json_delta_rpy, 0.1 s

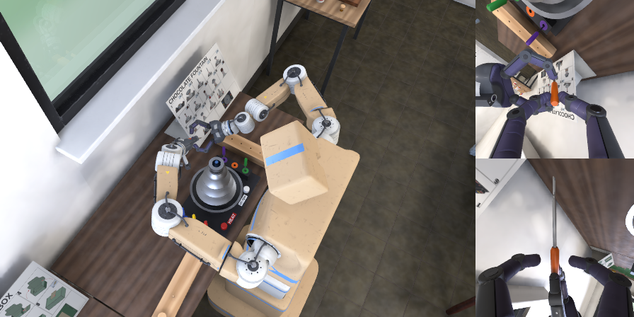R 503 -126 250, 74 53 -42, -67 59 -45, 40, tips 0 -28 130, 0 28 131. L 497 -108 276, 16 -73 -67, 69 57 -45, 8, tips 0 12 146, 0 -12 147. Base. Camera -38 592 1647, 21 -46 -87, -87 -49 5

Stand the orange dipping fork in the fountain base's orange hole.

{"right": {"position": {"x": -9.1, "y": -6.8, "z": 5.7}, "grip": 0.31}, "left": {"grip": 0.00}}
